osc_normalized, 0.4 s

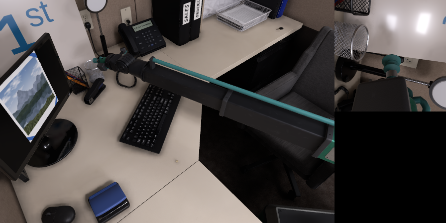R 1203 -514 928, 88 -39 -26, 35 18 92, 40. Camera 781 334 1563, 7 -67 -74, -99 -10 0

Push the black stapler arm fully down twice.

[0.002, 0.000, -0.076, 0.000, 0.000, 0.000, -1.00]
